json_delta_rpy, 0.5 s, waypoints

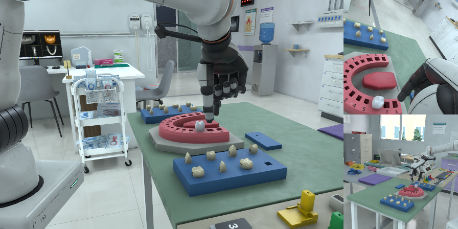R 598 123 112, -1 0 -100, 29 96 0, 23, tips 21 36 177, 21 98 178, 9 62 103, -14 57 93, -30 56 83. Base. Camera 571 -543 301, -12 95 -28, 99 12 -2

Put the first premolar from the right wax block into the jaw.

{"arm": {"position": {"x": 87.7, "y": -60.0, "z": -10.0}, "rotation": {"roll": 0.0, "pitch": -0.5, "yaw": -43.5}, "thumb": {"thumb_x": 0.0, "thumb_y": 0.1, "thumb_z": 0.0}, "index": {"index_x": -0.2, "index_y": -0.5, "index_z": -0.5}, "middle": {"middle_x": 0.0, "middle_y": 0.0, "middle_z": 2.6}, "ring": {"ring_x": -0.1, "ring_y": 0.0, "ring_z": 0.0}, "little": {"little_x": 0.0, "little_y": -1.0, "little_z": 1.7}}, "base": {"forward": -0.3, "left": -0.1, "turn_left": 0.0}}
